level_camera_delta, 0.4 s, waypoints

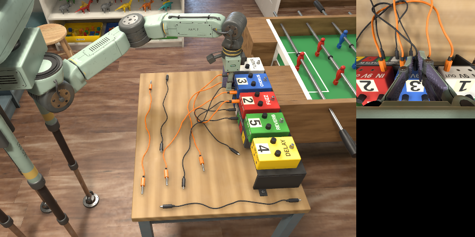R 188 725 851, 4 100 0, -4 0 100, 10. Base. Camera 843, 0 73 68, 100 0 0

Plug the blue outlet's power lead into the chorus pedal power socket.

R513500501501499495490
